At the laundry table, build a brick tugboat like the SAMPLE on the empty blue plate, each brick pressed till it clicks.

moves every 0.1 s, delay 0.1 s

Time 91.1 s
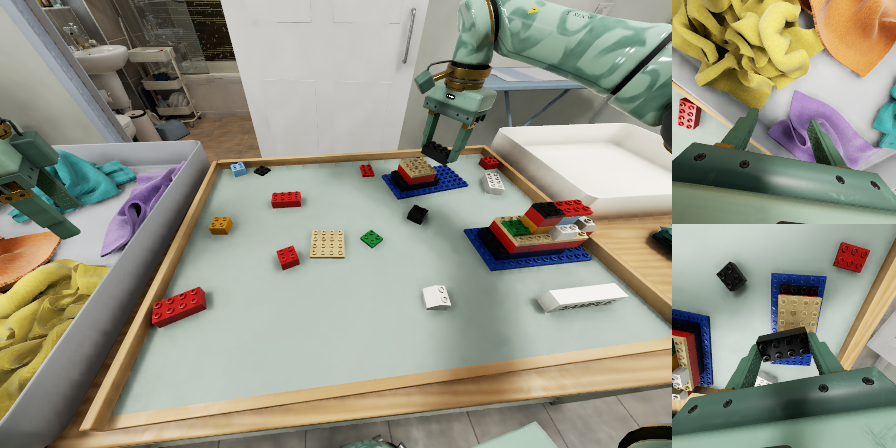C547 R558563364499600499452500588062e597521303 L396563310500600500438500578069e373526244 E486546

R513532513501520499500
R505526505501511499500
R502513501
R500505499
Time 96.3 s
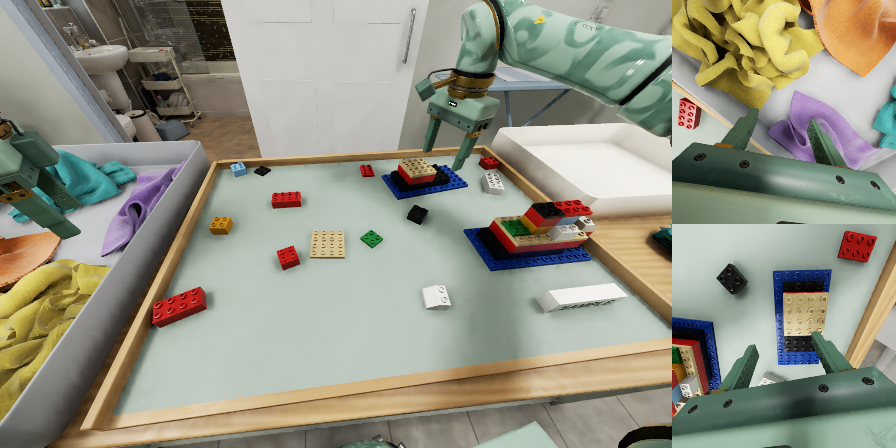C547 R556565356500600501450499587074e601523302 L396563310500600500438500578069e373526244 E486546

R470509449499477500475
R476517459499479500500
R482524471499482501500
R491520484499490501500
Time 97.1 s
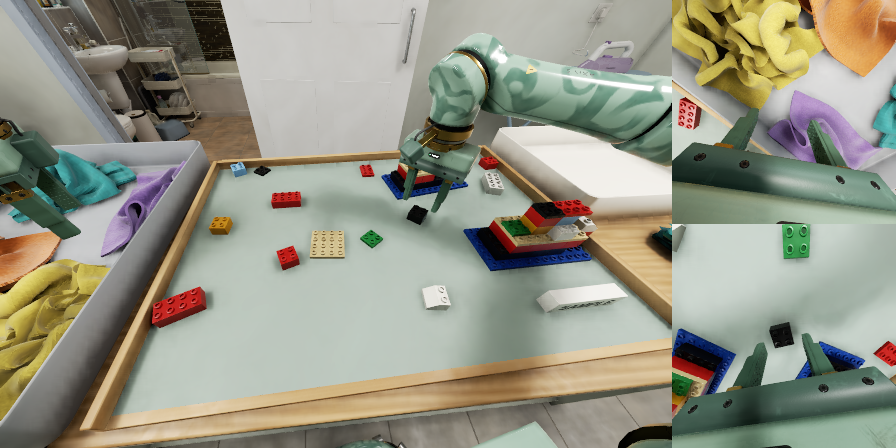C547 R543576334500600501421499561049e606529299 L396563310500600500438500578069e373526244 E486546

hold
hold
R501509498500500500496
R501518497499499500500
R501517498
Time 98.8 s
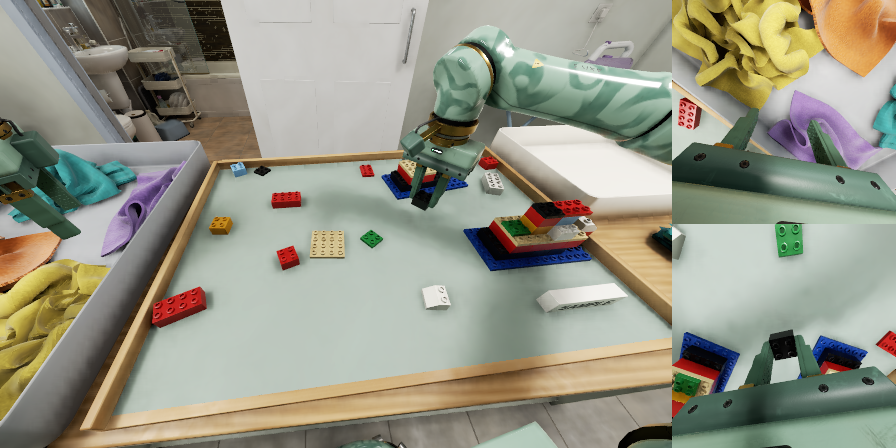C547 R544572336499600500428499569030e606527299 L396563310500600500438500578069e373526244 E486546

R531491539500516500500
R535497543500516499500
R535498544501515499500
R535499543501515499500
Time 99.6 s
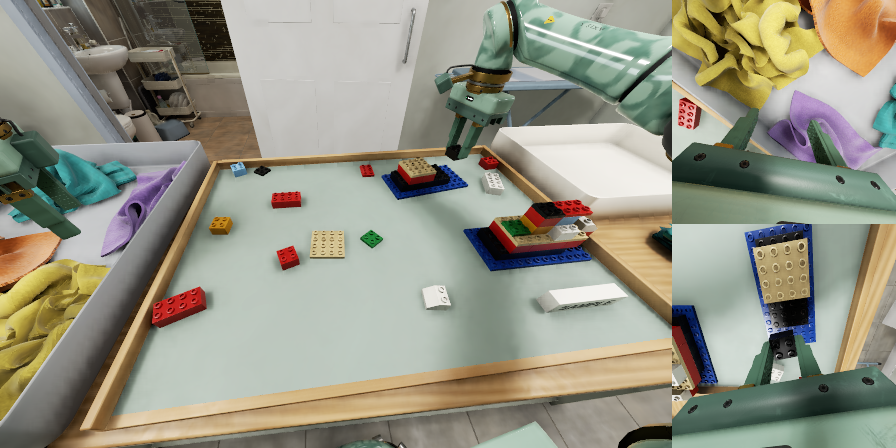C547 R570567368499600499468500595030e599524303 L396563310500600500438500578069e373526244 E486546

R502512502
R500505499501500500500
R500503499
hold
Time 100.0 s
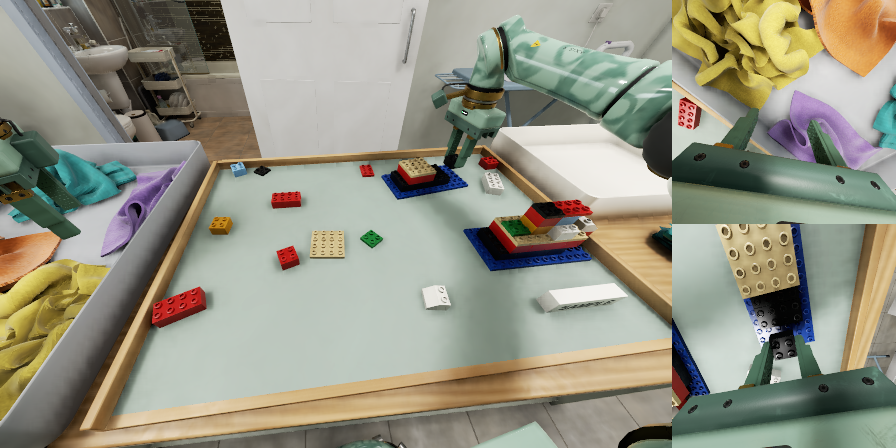C547 R572574371500600500474499596030e599528304 L396563310500600500438500578069e373526244 E486546

hold
hold
R499503500
R499507500
R500508500
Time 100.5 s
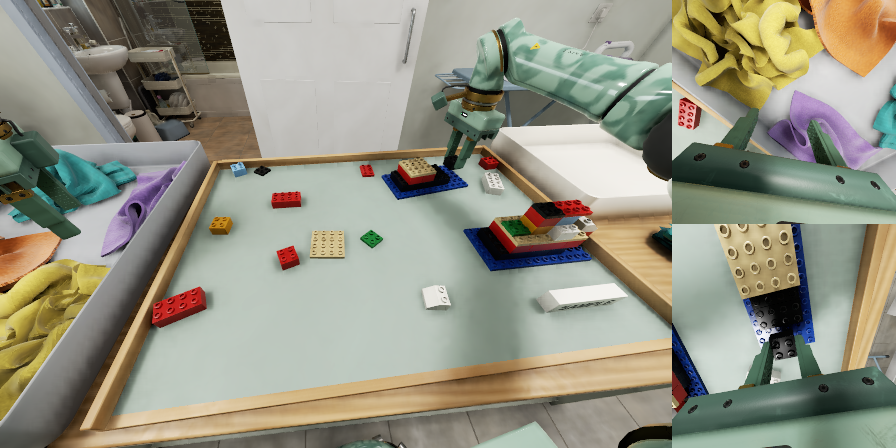C547 R572575371500600501474499596030e599528304 L396563310500600500438500578069e373526244 E486546

R500507499
R499508499
R498508499
R498506499
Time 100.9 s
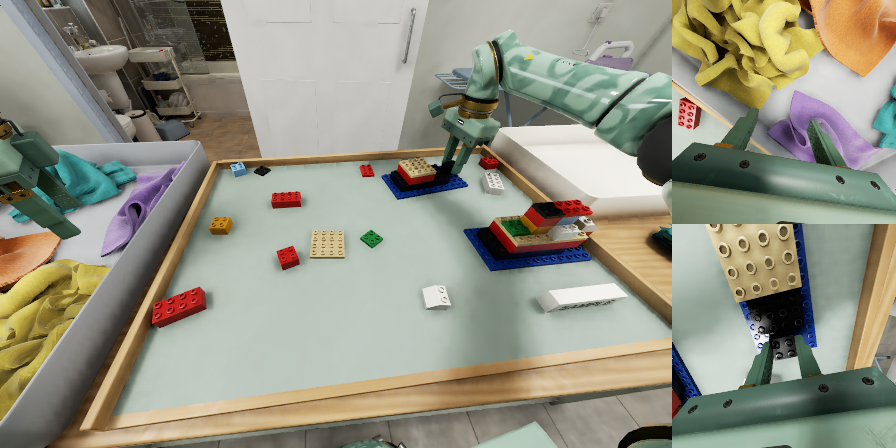C547 R572579371500600501474499596030e599530304 L396563310500600500438500578069e373526244 E486546

R499504499
R500502499
hold
hold
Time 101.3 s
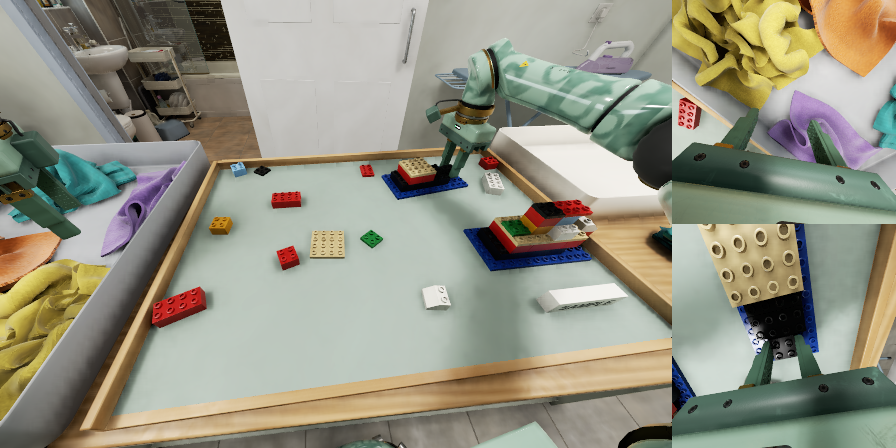C547 R571581371500600501474499596030e599531304 L396563310500600500438500578069e373526244 E486546

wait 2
R500503499
R500506499
R500509499499500500500
R500511499498500500500
R500510499
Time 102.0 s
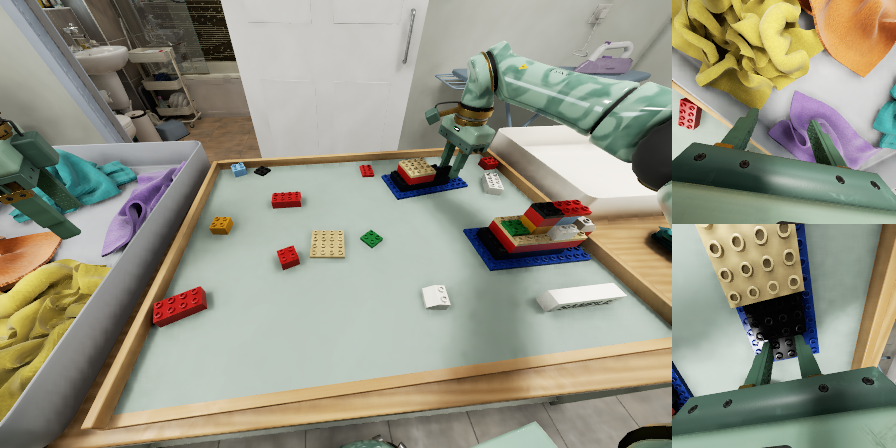C547 R571582371499600501474499597030e599532304 L396563310500600500438500578069e373526244 E486546

hold
hold
R500504499
R500500499500500500512
R500499499
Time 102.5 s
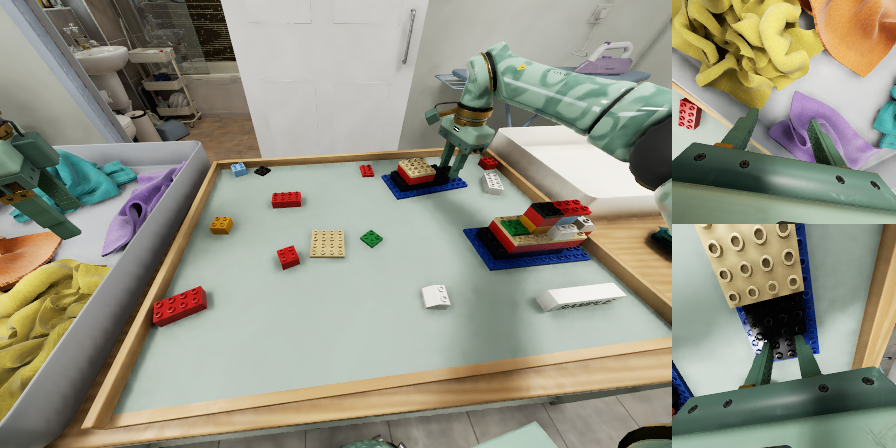C547 R571582371500600500474499597030e599532305 L396563310500600500438500578069e373526244 E486546

hold
hold
R500496499
R500480499
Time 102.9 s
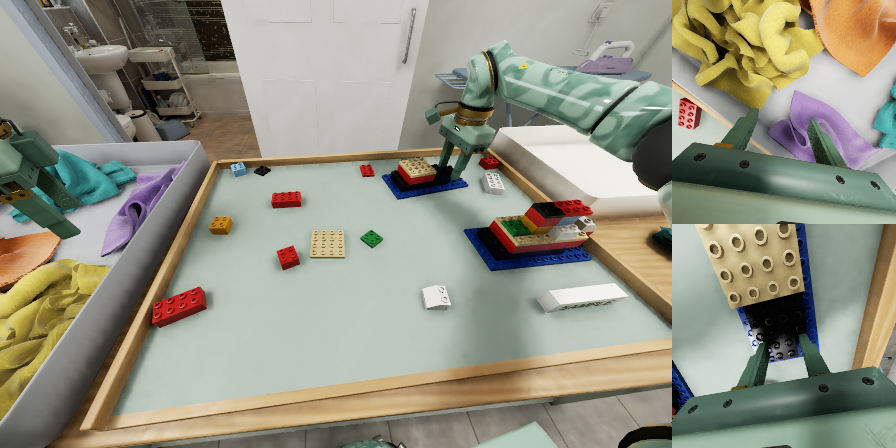C547 R571582371500600501474499597042e600532304 L396563310500600500438500578069e373526244 E486546

R497464499500502500500
R482462495500511500500
R465469491500521500500
R450484487500526500500
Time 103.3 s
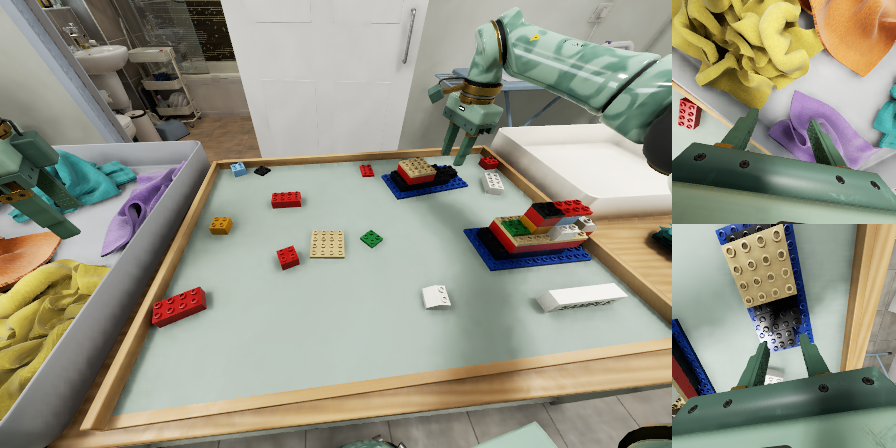C547 R568570370499600501481499598042e597525304 L396563310500600500438500578069e373526244 E486546

R442497485500529500539e480505511
R439503484500530500500
R439504484500530500500
R439503484500530501500
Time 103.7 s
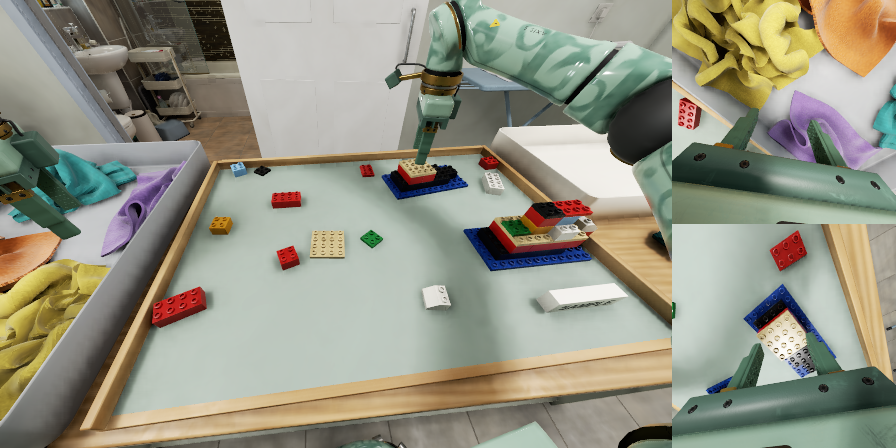C547 R543566364500600501524499597074e588526309 L396563310500600500438500578069e373526244 E486546

R439503483500530501500
R439503484500530501500
R439503484500529501500
R439504484500529500500e451510506
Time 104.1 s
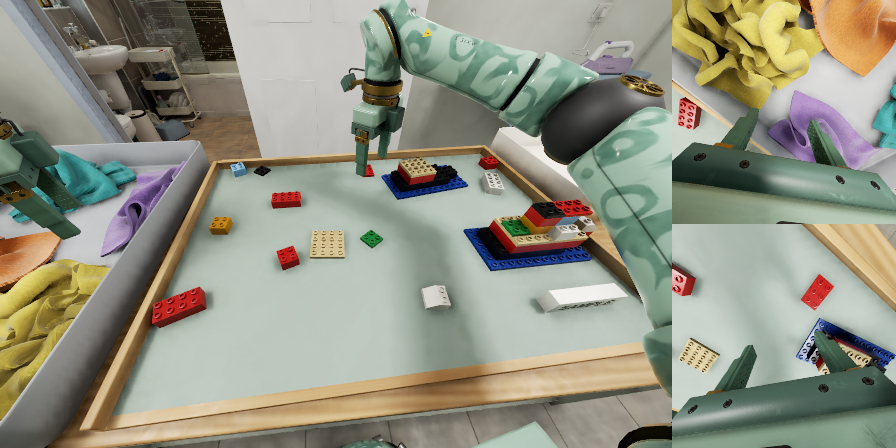C547 R516568357500600500564500577081e572528314 L396563310500600500438500578069e373526244 E486546

R439503484500530500500
R439504484500530501500
R441504484501529501500
R449510486501526500500
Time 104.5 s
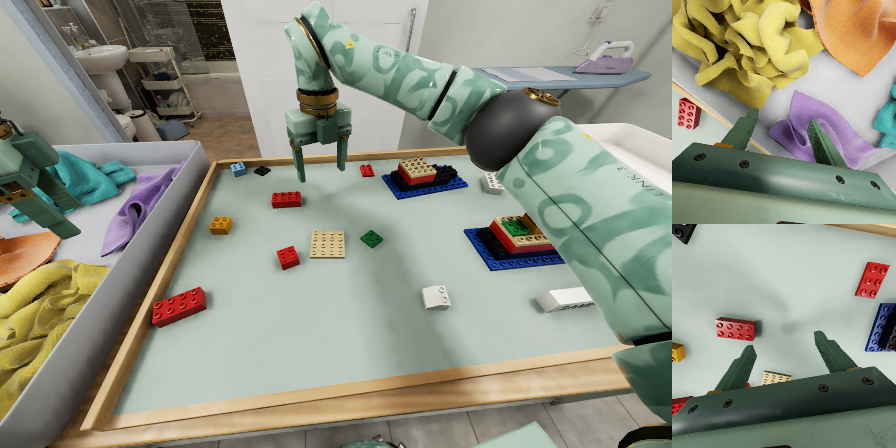C547 R489569350500600500591500541081e550531315 L396563310500600500438500578069e373526244 E486546

R461514489501522500500
R479513494500513500500
R494508499
R501504501
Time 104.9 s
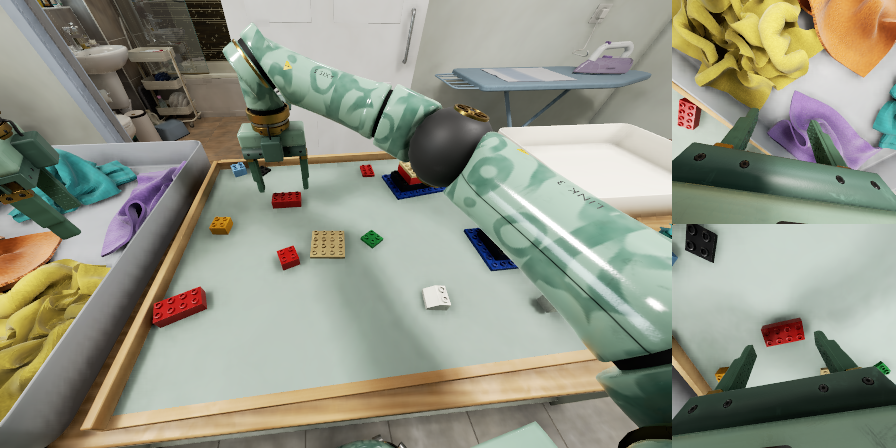C547 R471575346501600500600499510081e533535311 L396563310500600500438500578069e374526244 E486546

R501502500501500501500
hold
hold
hold
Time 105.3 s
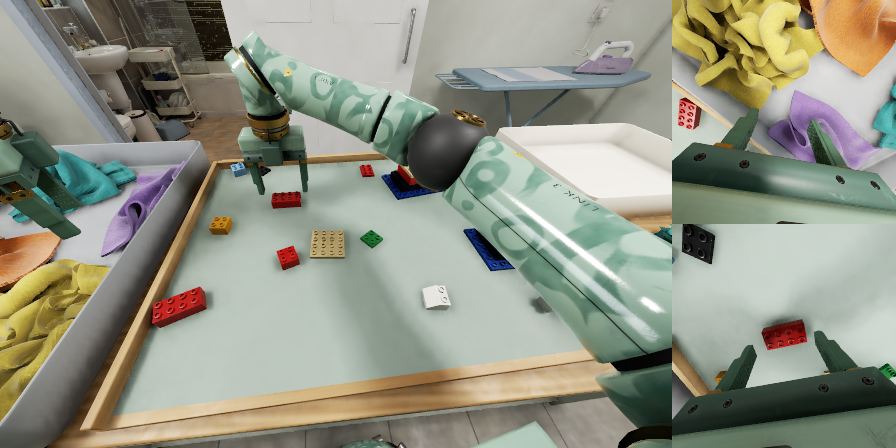C547 R471576346500600501600500509081e534536312 L396563310500600500438500578069e373526244 E486546

R501510500500500500496
R501519500500499500500
R501517501
R501510500
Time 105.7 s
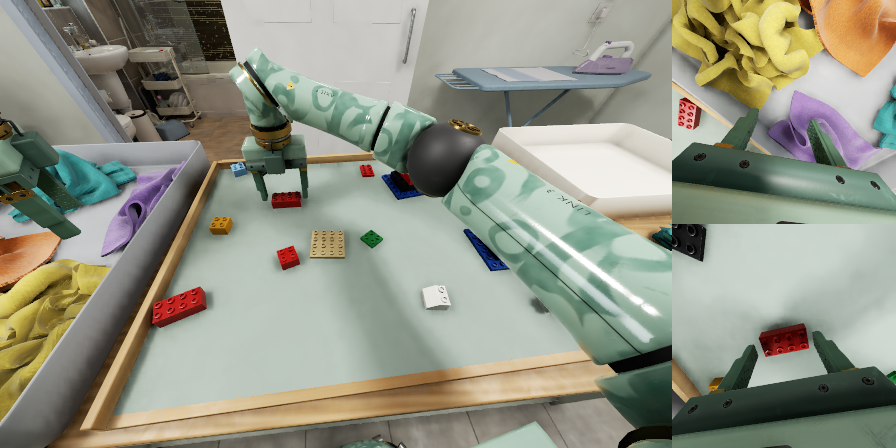C547 R472582346500600501599500510077e534540312 L396563310500600500438500578069e373526244 E486546

R501504499
R500502499501500500460
R500501500500500500460
R500500500500500500490
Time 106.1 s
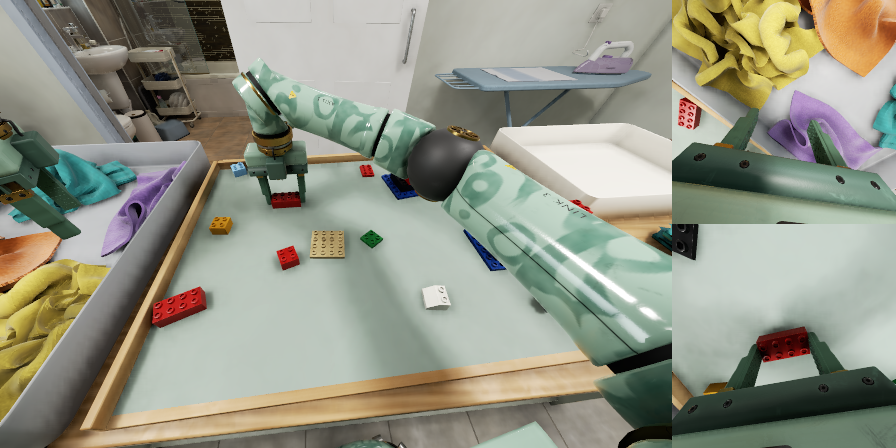C547 R472583346500600501599500510062e535541312 L396563310500600500438500578069e373526244 E486546

R500500500500500500490
R501498500500501500490
R507485501500507500500
R517471504500513500500
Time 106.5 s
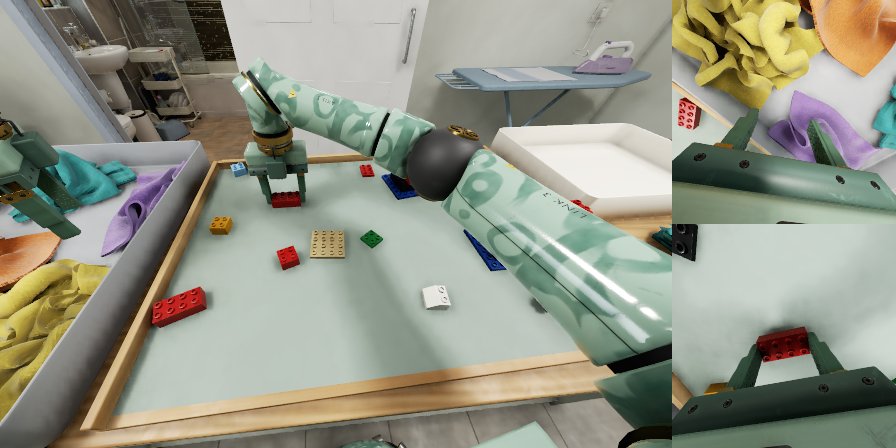C547 R472582346500600501600500508062e535540312 L396563310500600500438500578069e373526244 E486546

R535471508500519500500e531482507
R551480512500523500500e547486509
R559487514500525500500
R560489515499525500500
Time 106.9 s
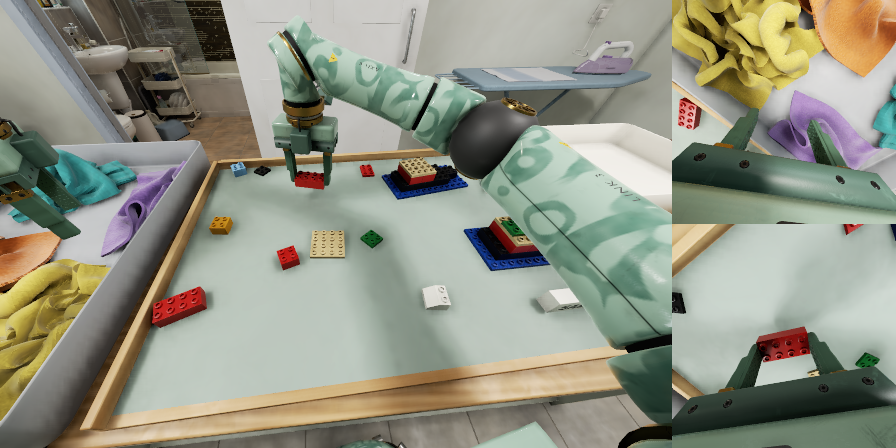C547 R489572351500600502597501478062e548534315 L396563310500600500438500578069e373526244 E486546

R560488514499525500500
R560488514500525499500
R561488514500525499500e542490493
R560489514499524500500
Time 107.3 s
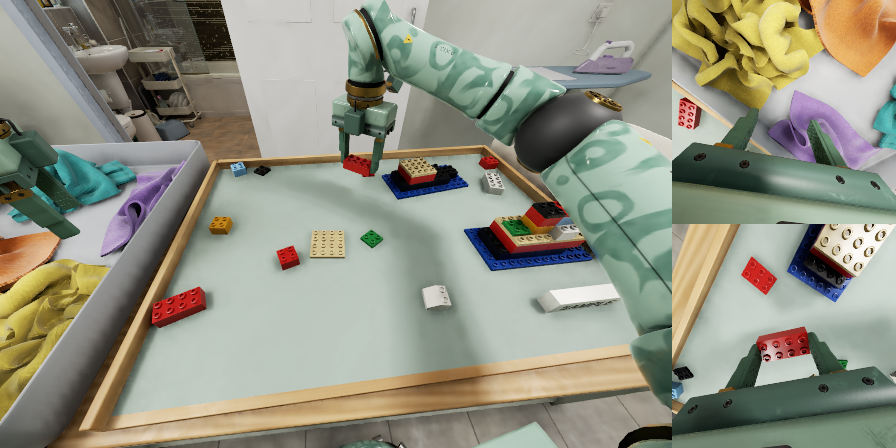C547 R516567357500600501582501442062e569532315 L396563310500600500438500578069e373526244 E486546

R560488514500524500500
R560489515500525499500
R560489515500525499500
R557491513500524500500e524491489
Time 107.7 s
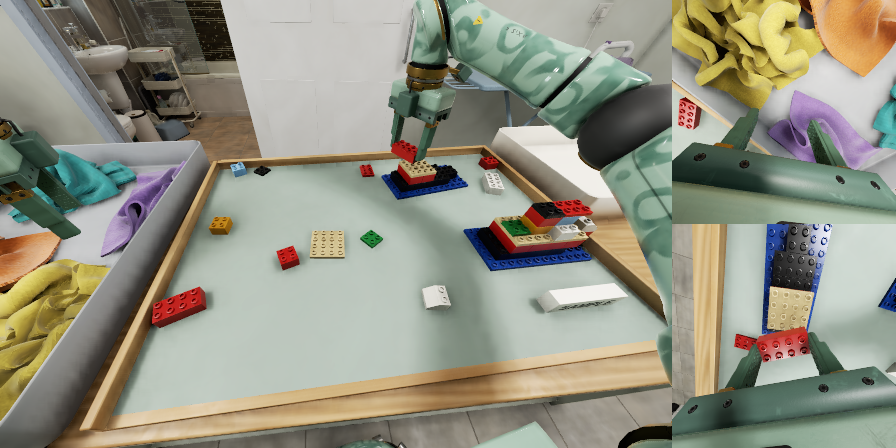C547 R542562364500600501554501416062e585529310 L396563310500600500438500578069e373526244 E486546

R546505510500522500500
R532518507500518499500
R516517504500510499500
R504509501
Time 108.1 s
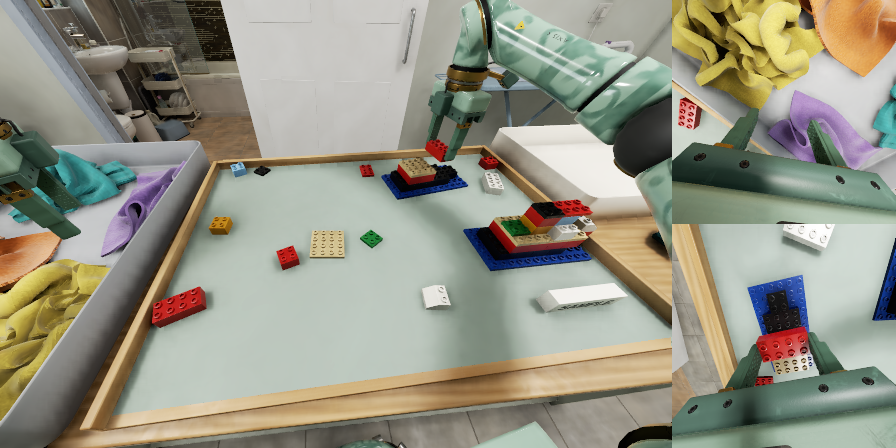C547 R560566368500600500527500404062e594529307 L396563310500600500438500578069e373526244 E486546

R500504499
R499502499
hold
R500500499
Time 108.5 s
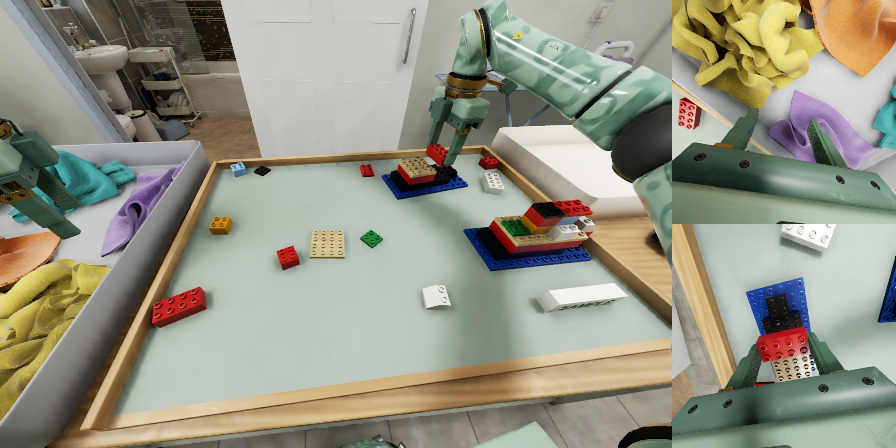C547 R560568368500600501526501403062e595531307 L396563310500600500438500578069e373526244 E486546

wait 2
R499503499
R499506499
R499508499
R499510499
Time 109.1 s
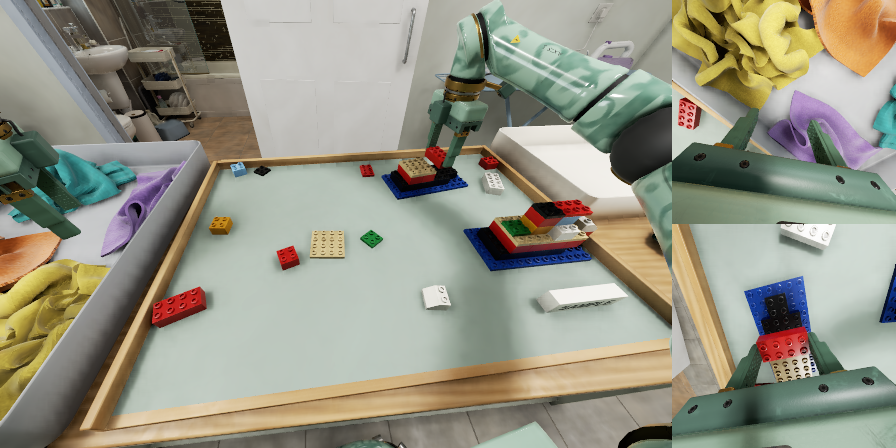C547 R560569368500600501526500403062e595532307 L396563310500600500438500578069e373526244 E486546

R499512499
R499512498
R499508499
R499504499
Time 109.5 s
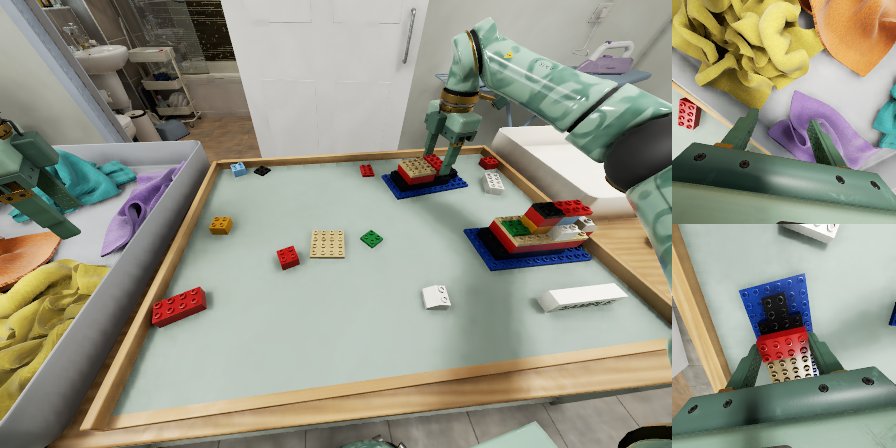C547 R559575367500600501526501404062e596535307 L396563310500600500438500578069e373526244 E486546

R500502499
hold
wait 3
R500503500
R500507499
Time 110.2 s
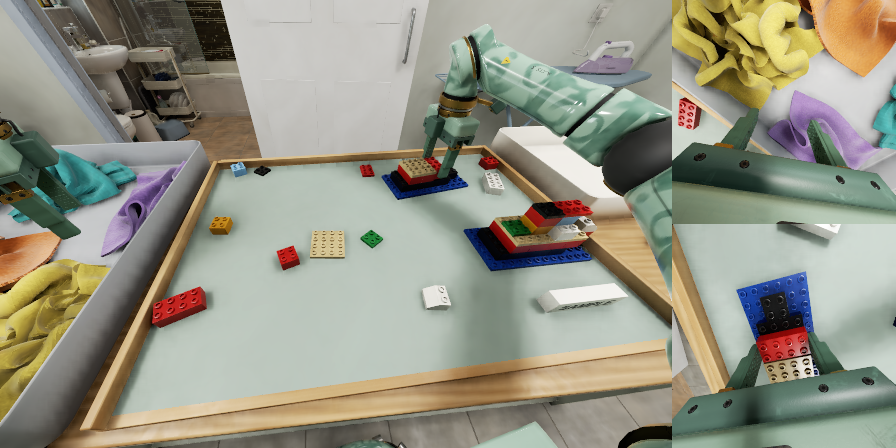C547 R559576368500600501526501403062e596536307 L396563310500600500438500578069e373526244 E486546

R500510499499500499500
R501513500
R501513500498500500500
hold
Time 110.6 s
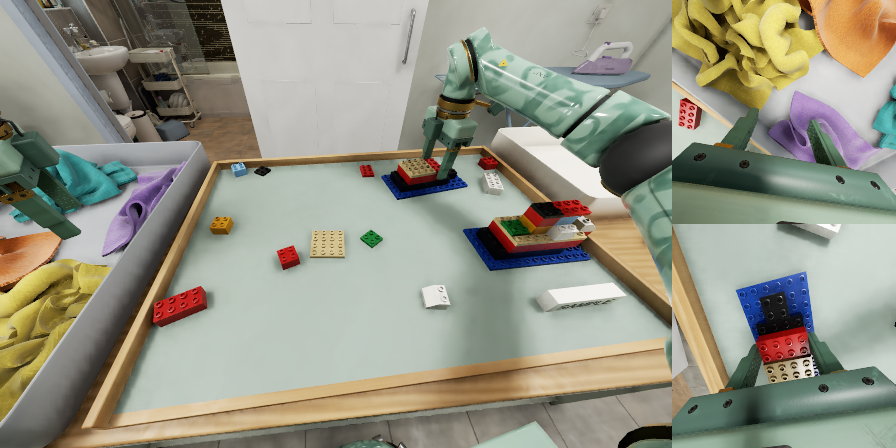C547 R559577368501600501526501403062e596536307 L396563310500600500438500578069e374526244 E486546

hold
R500505499499500500500
R500501499500500500512
R500499499
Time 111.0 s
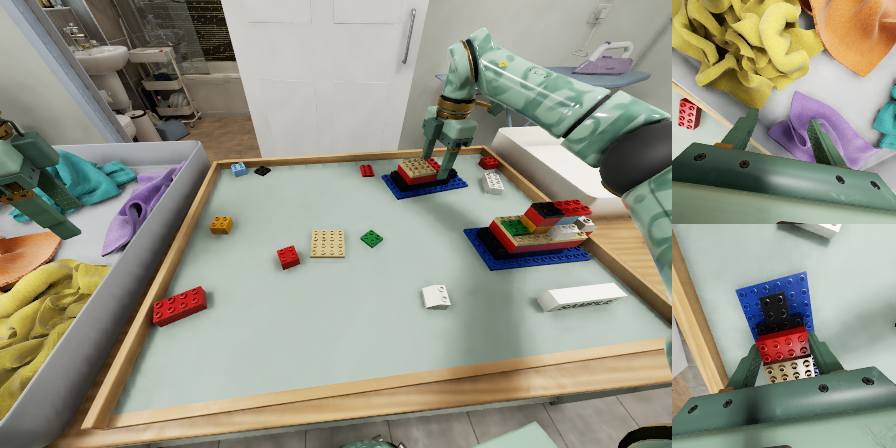C547 R559577368501600501526500403062e596536307 L396563310500600500438500578069e373526244 E486546

hold
hold
R500496499
R499481499500499500500
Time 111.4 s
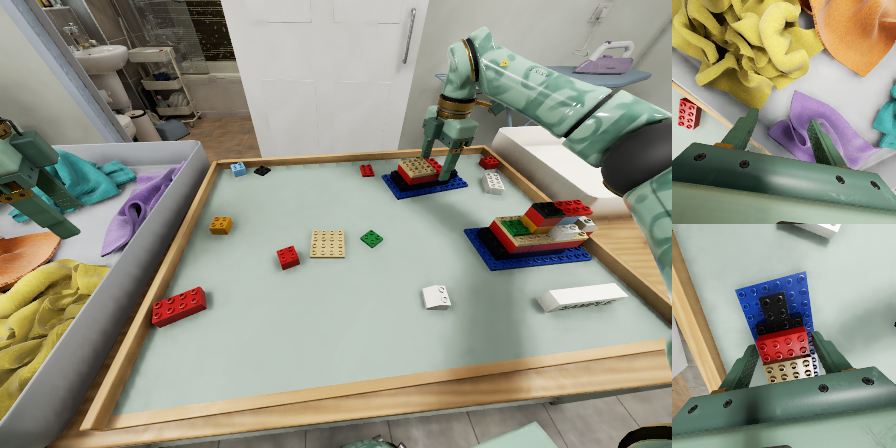C547 R559577367501600501526500403074e596536307 L396563310500600500438500578069e373526244 E486546

R495467494500497500500
R481472477500493500500
R467487461500490500500
R461498454500488500500
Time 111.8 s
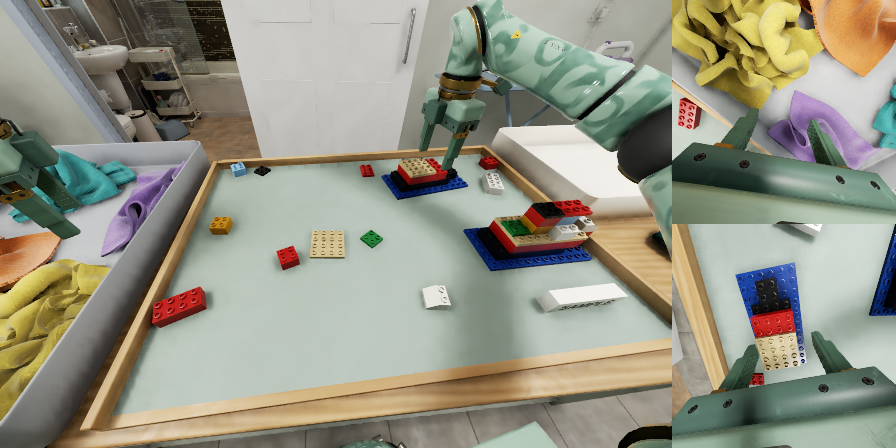C547 R553566361501600501534501406074e596531306 L396563310500600500438500578069e373526244 E486546

R459503452499488501460
R458505452499488501500
R458506451499488501500
R458506451499488501500
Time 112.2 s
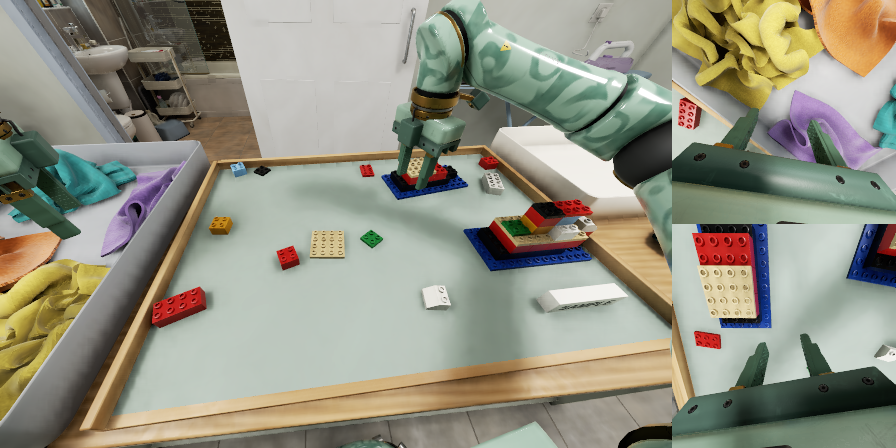C547 R535568340500600501550501413034e597533306 L396563310500600500438500578069e373526244 E486546

R459507452499488501500
R465513458499489500500
R473517468499490500500
R485515482499494501500
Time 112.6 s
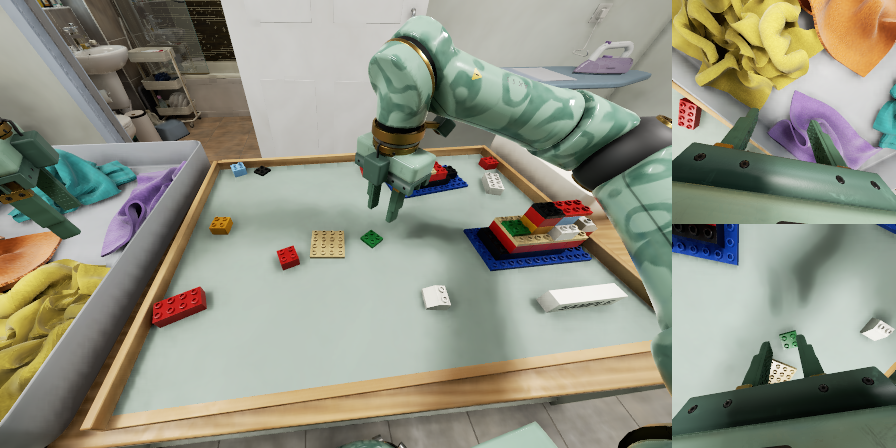C547 R519572321501600501564500423034e589537310 L396563310500600500438500578069e373526244 E486546

R495509493
R499505499
R500503500
hold
